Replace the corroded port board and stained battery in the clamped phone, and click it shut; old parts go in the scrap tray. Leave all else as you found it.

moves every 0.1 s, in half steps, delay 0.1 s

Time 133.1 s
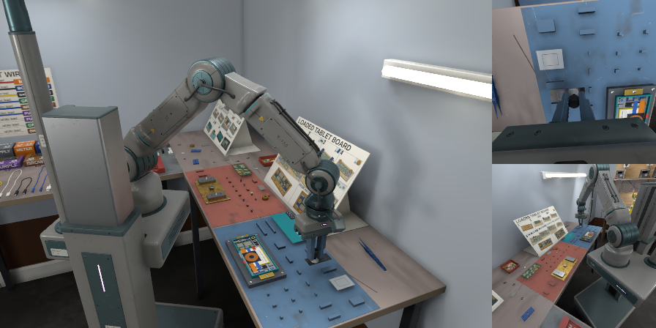C524 R541645426501600500407500463017e476530454

R393500496
R396502497
R409506498
R427510496
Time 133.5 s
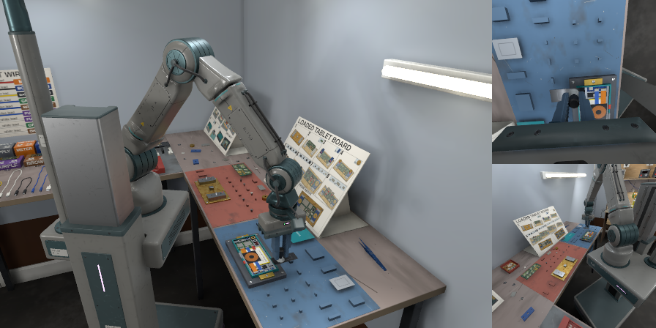C524 R522645425500600500407500463017e467523454

R454512497
R473514498
R489508500
hold
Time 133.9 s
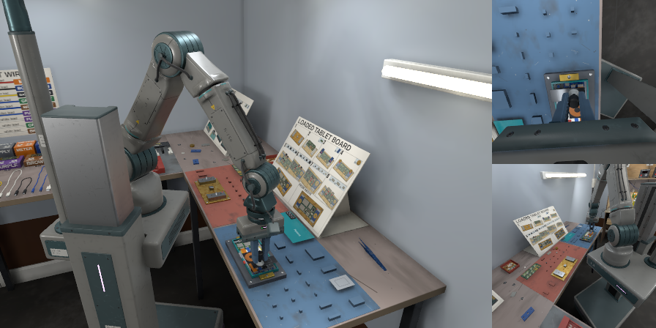C524 R510647424500600500407500463017e462521454

hold
R500500500
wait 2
R500508494
R502516488
